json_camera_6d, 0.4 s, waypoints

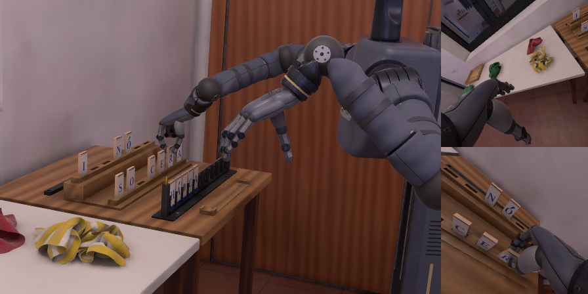R -152 5 2227, -9 96 26, -94 -17 31, 11, tips 15 34 125, 23 59 126, 7 60 125, -10 40 66, -21 39 60. L 70 13 1391, -6 97 25, 100 5 4, 96, tips 15 12 123, 21 -106 124, 4 -106 125, -13 -107 122, -28 -104 102. Base. Camera 654, 6 -97 -25
{"right": {"position": [-0.152, 0.005, 2.227], "rotation": [-0.341, 0.219, -0.914, -0.936, -0.167, 0.309], "gripper": 0.011, "thumb": [0.015, 0.034, 0.125], "index": [0.023, 0.059, 0.126], "middle": [0.007, 0.060, 0.125], "ring": [-0.010, 0.040, 0.066], "little": [-0.021, 0.039, 0.060]}, "left": {"position": [0.070, 0.013, 1.391], "rotation": [-0.029, -0.255, 0.966, 0.998, 0.053, 0.044], "gripper": 0.096, "thumb": [0.015, 0.012, 0.123], "index": [0.021, -0.106, 0.124], "middle": [0.004, -0.106, 0.125], "ring": [-0.013, -0.107, 0.122], "little": [-0.028, -0.104, 0.102]}, "base": [0.000, 0.000, 0.000]}

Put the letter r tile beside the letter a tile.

{"right": {"position": [-0.153, 0.012, 2.229], "rotation": [-0.341, 0.218, -0.914, -0.936, -0.169, 0.309], "gripper": 0.000, "thumb": [0.015, 0.039, 0.123], "index": [0.023, 0.052, 0.125], "middle": [0.007, 0.053, 0.125], "ring": [-0.010, 0.040, 0.066], "little": [-0.021, 0.039, 0.060]}, "left": {"position": [0.071, 0.014, 1.391], "rotation": [-0.029, -0.256, 0.966, 0.998, 0.053, 0.044], "gripper": 0.096, "thumb": [0.015, 0.012, 0.123], "index": [0.021, -0.106, 0.124], "middle": [0.004, -0.106, 0.125], "ring": [-0.013, -0.107, 0.122], "little": [-0.028, -0.104, 0.102]}, "base": [0.000, 0.000, 0.000]}
